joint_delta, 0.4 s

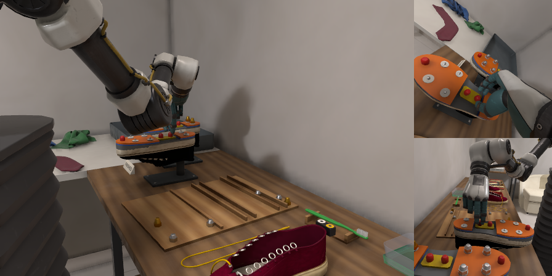R joints 37 22 74 36 -79 -26, 600 -359 178, 0 0 -100, 93 37 0, 22, tips 15 28 124, 24 65 125, 6 65 125, -10 40 65, -21 39 59. Torso joints 419. Base. Camera -530 -368 418, 97 -10 -24, -10 -99 -1

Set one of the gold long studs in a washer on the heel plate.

R508505516502478510501t500499500i500501500m500500500r500500500l500500500 B500500500
